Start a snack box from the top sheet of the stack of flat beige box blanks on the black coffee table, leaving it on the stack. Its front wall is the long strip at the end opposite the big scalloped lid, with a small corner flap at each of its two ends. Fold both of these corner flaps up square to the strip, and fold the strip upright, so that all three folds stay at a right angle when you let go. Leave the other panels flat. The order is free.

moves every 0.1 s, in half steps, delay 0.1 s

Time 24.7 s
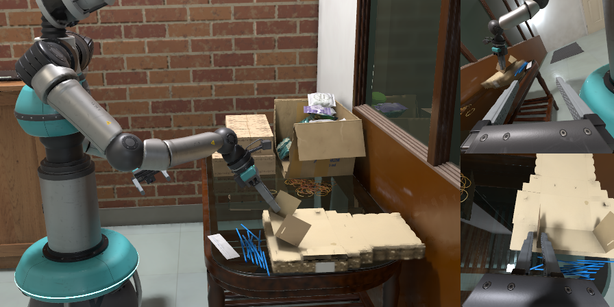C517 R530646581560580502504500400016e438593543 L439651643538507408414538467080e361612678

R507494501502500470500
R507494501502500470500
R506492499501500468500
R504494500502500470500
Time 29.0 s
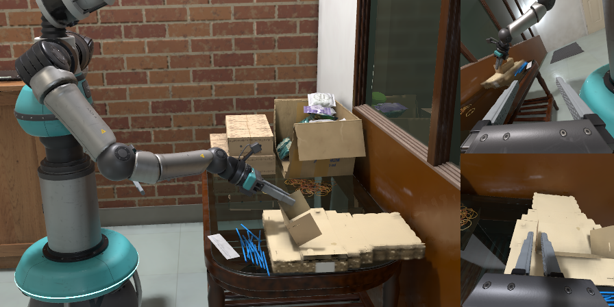C517 R540641581587549503503500400016e432599545 L439651643538507408414538467080e361612678

hold
R499500498500500500484
hold
hold
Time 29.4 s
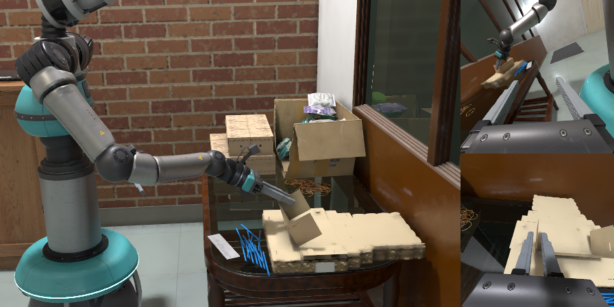C517 R540641581588548503503500400013e431600545 L439651643538507408414538467080e361612678

hold
hold
hold
R507502501500500512500
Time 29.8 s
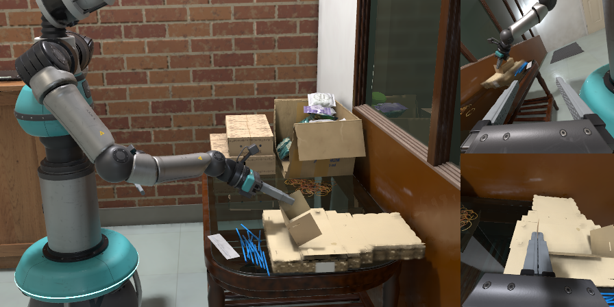C517 R540641581588548503503500400000e431600545 L439651643538507408414538467080e361612678

R514502501499500523500
R514504501497500529500
R513504502497500529500
R513506502498500530500
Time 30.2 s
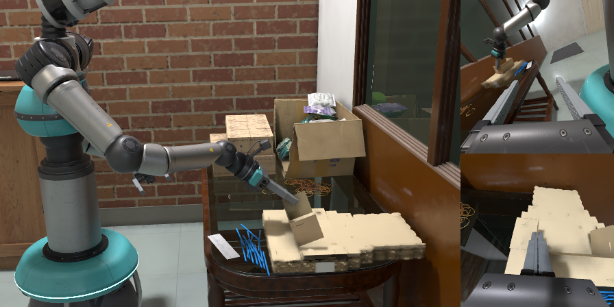C517 R543642581578562502503500400000e437594546 L439651643538507408414538467080e361612678

R512506500500500530500
R512506500499500528500
R512508500499500528500
R510508501499500523500
